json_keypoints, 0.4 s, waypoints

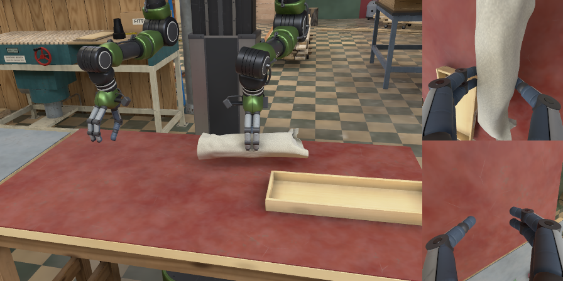R 339 -269 102, 35 -6 -94, 92 -16 35, 59, tips 0 -39 146, 12 38 146, -12 37 147. L 285 177 93, 27 3 -96, -95 -14 -27, 55, tips 0 39 145, 12 -33 147, -12 -32 147. Base. Camera 1288 367 559, -87 -27 -41, -28 96 -5
{"right": {"points": [298.0, -261.8, 214.7, 302.8, -262.3, 88.4, 376.0, -275.1, 116.2], "thumb": [0.0, -38.9, 145.8], "index": [11.5, 37.5, 146.4], "middle": [-11.5, 37.5, 147.0]}, "left": {"points": [253.3, 173.5, 208.0, 250.0, 172.1, 82.4, 321.0, 182.5, 102.6], "thumb": [0.0, 39.4, 145.1], "index": [11.5, -32.6, 146.9], "middle": [-11.5, -32.0, 146.8]}, "base": [0.0, 0.0, 0.000]}

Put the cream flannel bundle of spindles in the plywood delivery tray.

{"right": {"points": [298.0, -261.7, 214.7, 302.5, -262.2, 88.3, 376.2, -275.1, 116.2], "thumb": [0.0, -39.2, 145.8], "index": [11.5, 37.9, 146.5], "middle": [-11.5, 37.9, 147.0]}, "left": {"points": [289.3, 272.9, 205.9, 299.4, 274.4, 82.7, 355.7, 280.3, 101.9], "thumb": [0.0, 24.1, 142.8], "index": [11.5, -21.1, 144.7], "middle": [-11.5, -20.4, 144.8]}}
